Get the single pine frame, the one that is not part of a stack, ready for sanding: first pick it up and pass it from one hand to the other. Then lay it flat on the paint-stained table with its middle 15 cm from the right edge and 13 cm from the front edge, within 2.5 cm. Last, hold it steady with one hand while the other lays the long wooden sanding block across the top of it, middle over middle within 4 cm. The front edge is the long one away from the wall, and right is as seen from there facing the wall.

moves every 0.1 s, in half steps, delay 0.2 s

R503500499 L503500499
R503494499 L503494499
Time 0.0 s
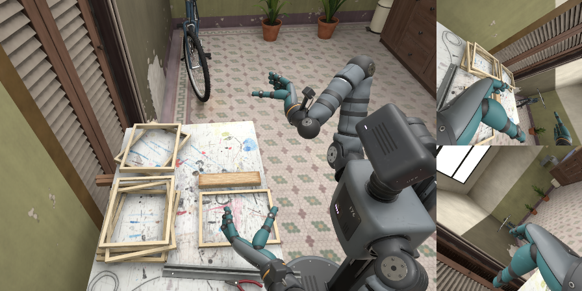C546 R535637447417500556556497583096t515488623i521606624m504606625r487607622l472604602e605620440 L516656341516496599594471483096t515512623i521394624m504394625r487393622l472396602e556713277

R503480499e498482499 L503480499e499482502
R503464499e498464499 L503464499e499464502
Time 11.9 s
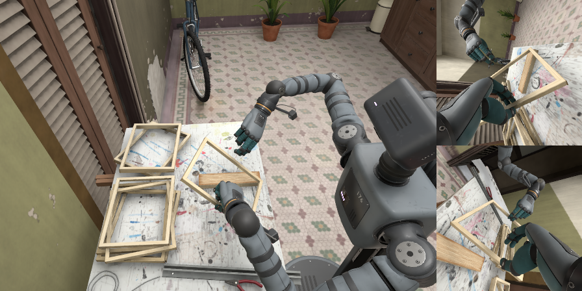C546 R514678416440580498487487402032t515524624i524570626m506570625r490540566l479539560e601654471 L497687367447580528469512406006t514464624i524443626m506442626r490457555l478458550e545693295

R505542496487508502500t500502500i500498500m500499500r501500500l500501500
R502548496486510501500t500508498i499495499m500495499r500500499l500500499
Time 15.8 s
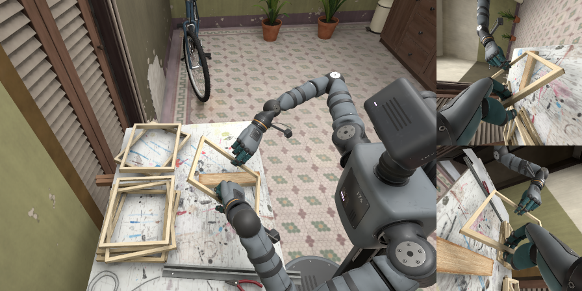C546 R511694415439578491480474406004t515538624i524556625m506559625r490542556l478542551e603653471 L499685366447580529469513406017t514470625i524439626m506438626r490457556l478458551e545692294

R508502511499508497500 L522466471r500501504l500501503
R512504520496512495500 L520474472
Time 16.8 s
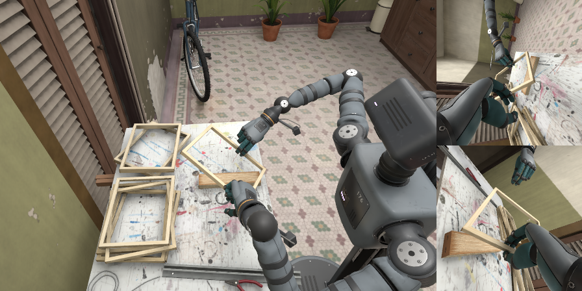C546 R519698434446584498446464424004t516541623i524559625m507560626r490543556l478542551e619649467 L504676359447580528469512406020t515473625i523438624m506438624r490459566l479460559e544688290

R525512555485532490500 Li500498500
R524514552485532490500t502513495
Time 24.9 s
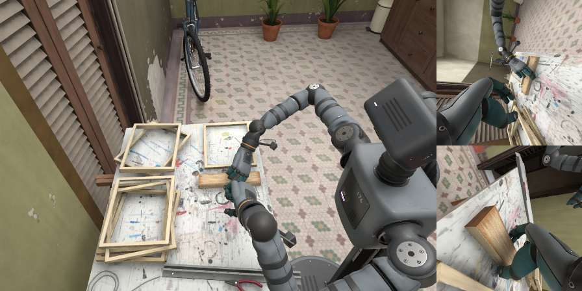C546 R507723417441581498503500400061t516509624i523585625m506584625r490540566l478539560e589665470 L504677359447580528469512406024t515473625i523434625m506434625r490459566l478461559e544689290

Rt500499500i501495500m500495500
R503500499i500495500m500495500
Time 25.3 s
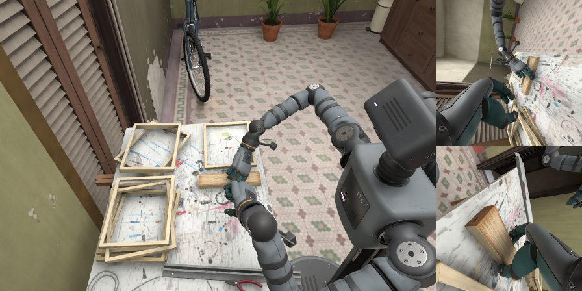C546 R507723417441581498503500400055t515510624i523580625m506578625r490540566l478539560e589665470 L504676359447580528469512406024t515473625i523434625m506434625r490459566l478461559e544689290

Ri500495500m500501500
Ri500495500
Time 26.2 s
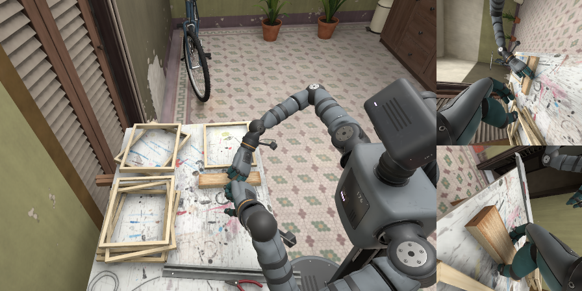C546 R507723417441581498503500400049t515512624i523576625m507576625r490540563l479539556e589665470 L504676359447580528469512406024t515473625i523434625m506434625r490459566l478461559e544689290

R500464500t501524496r500500497l500500498 L506522547503494499500
R504452502l500500498 L508532568505490498500
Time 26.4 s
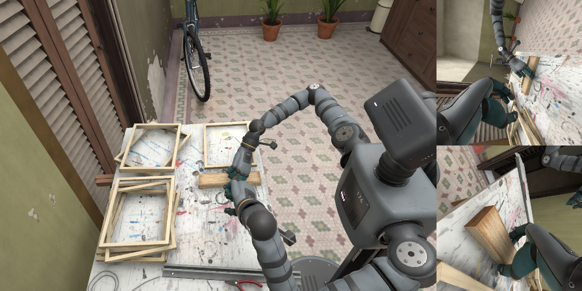C546 R507721417441581498503500400049t515512624i523575625m506575625r490540561l479540555e589665470 L504678364447580527471513405024t515473625i523434625m506434625r490459566l478461559e544689292

R502448517m500489497r500501497l500501498 L511538581506488497500e498512529
R503454540 L510540587505488498500e493494517
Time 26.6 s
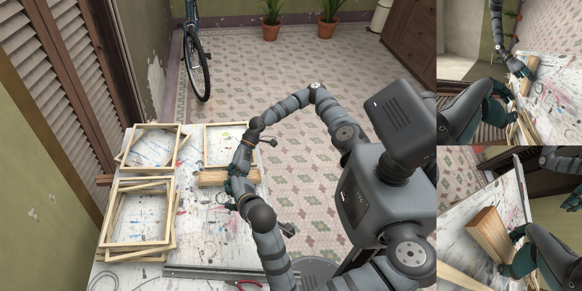C546 R507717418441581498503500400049t515512624i523575625m506575625r490540559l479540554e590663471 L505682370447580527474515405024t515473625i523434625m506434625r490459566l478461559e544692296

R501468564 L509540589507488499500e489488519
R501488582r500501499l500501499 L510542590508488498500e494502540
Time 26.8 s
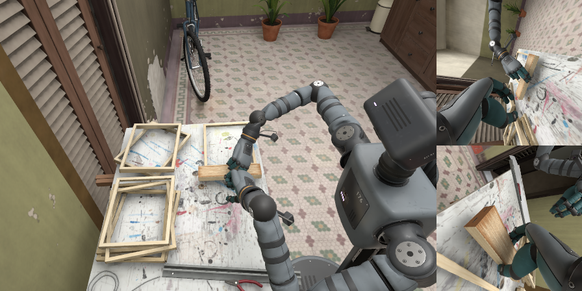C546 R507712422441581498503500400049t515512624i523575625m506575625r490541558l479541552e592661471 L505686380446580526479517404024t515473625i523434625m506434625r490459566l478461559e543691298

R503502590 L509542589508488498500
R504506593 L509542589508486498500
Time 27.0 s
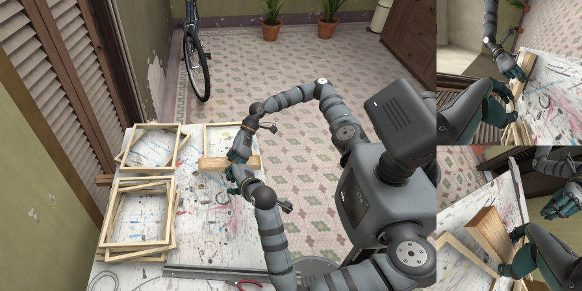C546 R507710431441581498503500400049t515512624i523575625m506575625r490541557l478541552e595659471 L506691390446580525484519403024t515473625i523434625m506434625r490459566l478461559e542691302

R502506592r499501499l500500499 L510544590506486497500e507512567
R503504590500498500500 L511546588505488498500e498492558
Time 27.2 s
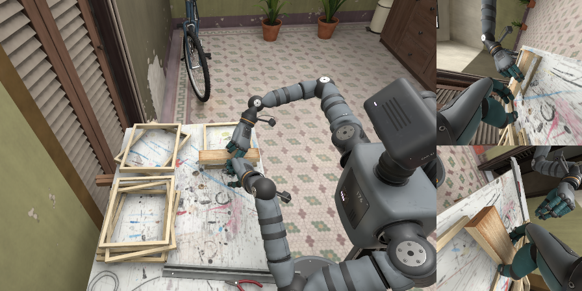C546 R507711442441581498503500400049t515512624i523575625m506575625r490542557l478542552e596658471 L507696400446580525489522403024t515473625i523434625m506434625r490459566l478461559e543694310

R503504582 L509548584507488499500e495482552
R503504570 L506550581508488498500e495478554
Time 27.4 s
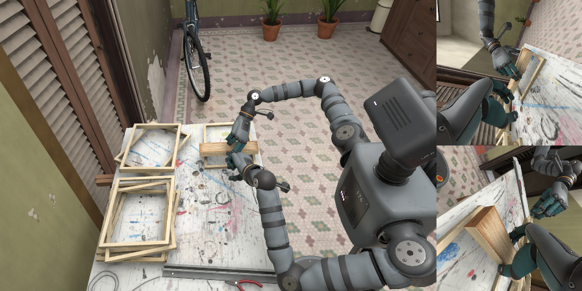C546 R508712453441581497504499400049t515512624i523575625m506575625r490542556l478542551e595659471 L508701411446581523494524403024t515473625i523434625m506434625r490459566l478461559e543693317

R503502554 L506548574506490497500e500478555
R503500536 L508544561505492498500e504482552
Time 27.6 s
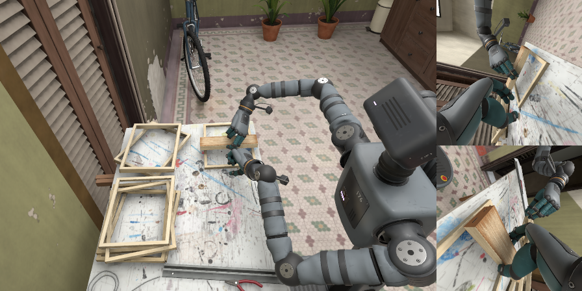C546 R508713461441581496505499400049t515512624i523575625m506575625r489542556l478542551e594660471 L508707420445581523499526404024t515473625i523434625m506434625r490459566l478461559e543691322

R501498519 L506534544504492500500e507486542
L504524527e506492531
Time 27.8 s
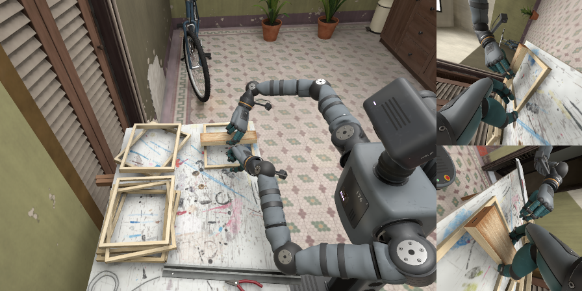C546 R508713466441581496505499400049t515512624i523575625m506575625r489542556l478542551e592661471 L509712428445581522502528404024t515473625i523434625m506434625r490459566l478461559e543689328

L504512514502498501500e505494521
L503504504
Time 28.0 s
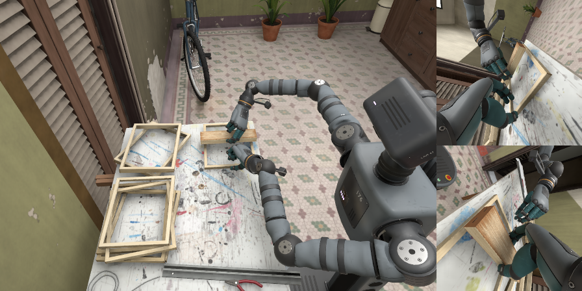C546 R507713467441581497504499400049t515512624i523575625m506575625r489542556l478542551e592661471 L509715431445581522504528404024t515473625i523434625m506434625r490459566l478461559e544688331

R504498497
hold
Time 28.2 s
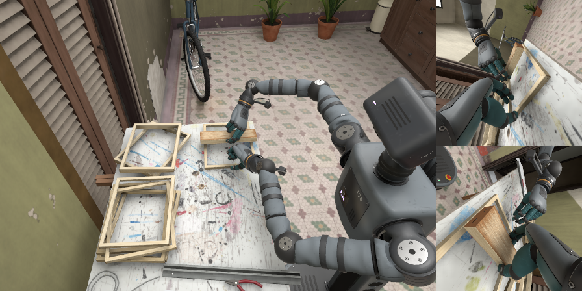C546 R507713467441581497504499400049t515512624i523575625m506575625r489542556l478542551e592661471 L509715432445580522504529404024t515473625i523434625m506434625r490459566l478461559e544687332

hold
L502510505e500494512
L502524513e502492517
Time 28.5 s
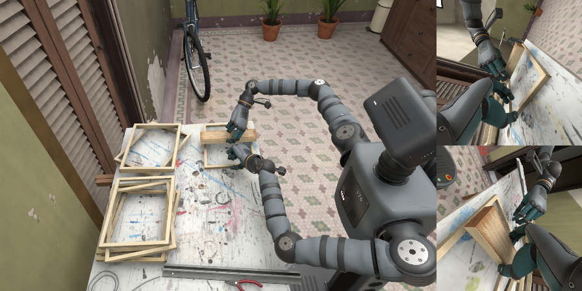C546 R507713467441581497504499400049t515512624i523575625m506575625r489542556l478542551e592661471 L509716432445580522504529404024t515473625i523434625m506434625r490459566l478461559e544688332

L501528510e507500517
L503526504e508506511
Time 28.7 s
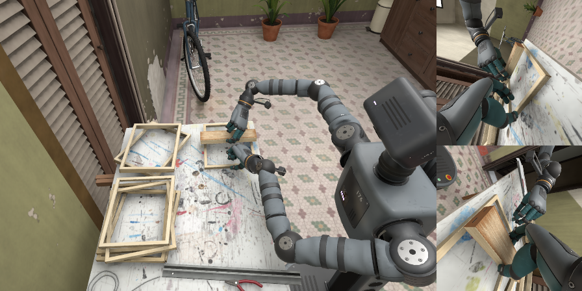C546 R508713467441581497504499400049t515512624i523575625m506575625r489542556l478542551e592661471 L509718433445580522504529404024t515473625i523434625m506434625r490459566l478461559e544687333

L503520499503500499500
L503514499
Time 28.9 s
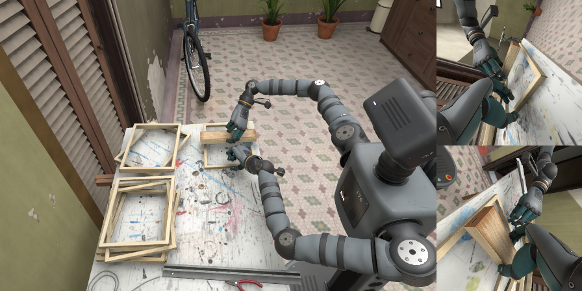C546 R507713467441581497504499400049t515512624i523575625m506575625r489542556l478542551e592661471 L509721434445580522504529404024t515473625i523434625m506434625r490459566l478461559e545688334

hold
hold
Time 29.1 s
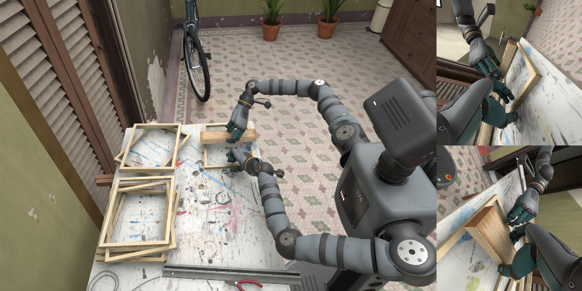C546 R507713467441581497504499400049t515512624i523575625m506575625r489542556l478542551e592661471 L509723435445580523504530405023t515473625i523434625m506434625r490459566l478461559e545689334

hold
Lt502494500i500504500m500504500
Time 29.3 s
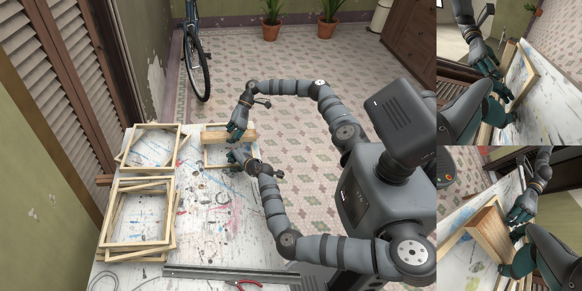C546 R508713467441581497504499400049t515512624i523575625m506575625r489542556l478542551e592661471 L509723435445580523504530405023t513472624i523434625m506434625r490459566l478461559e545689334

hold
Li500504500m500504500
Lt501496500i500504500m500504500
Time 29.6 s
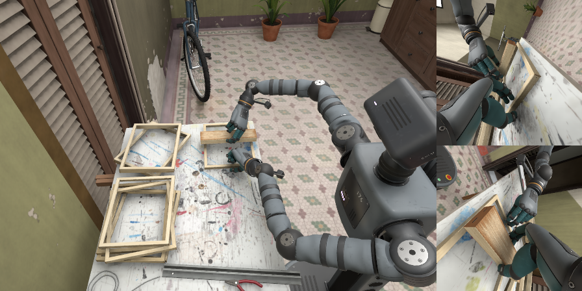C546 R507713467441581497504499400049t515512624i523575625m506575625r489542556l478542551e592662471 L509723435445580523504530405018t514469624i523436625m506436625r490459566l478461559e545689334

Lt501496500i500504500m500504500
Lt501496500i500505500m500505500
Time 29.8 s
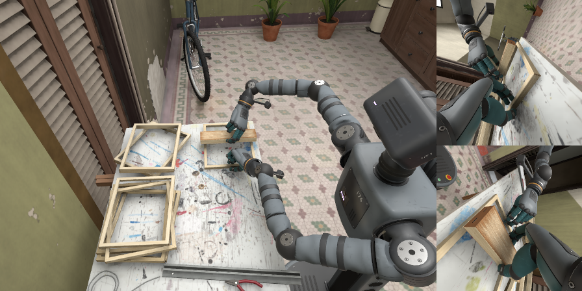C546 R507713467441581497504499400049t515512624i523575625m506575625r489542556l478542551e592661471 L509723435445580523504530405013t514466624i524438625m506438625r490459566l478461559e545689334

Lt501496500i500501500m500505500
Lt501496499i500502499m500501499
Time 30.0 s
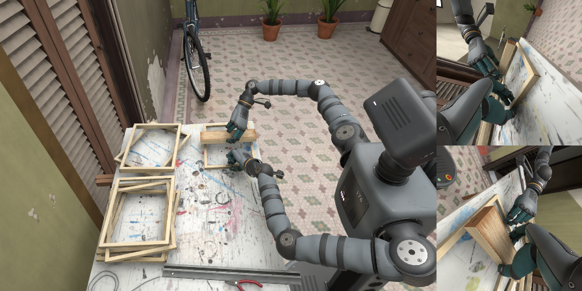C546 R507713467441581497504499400049t515512624i523575625m506575625r489542556l478542551e592661471 L509723435445580523504530405008t514464624i524440625m506441625r490459566l478461559e545689334

Lt502488495i499506497m500504497r500500498l500499498
R503500499 Lt503480491i498510496m499508495r500500497l501500497
R503510499 Lt503479491i498511496m499509496r500500497l501499497
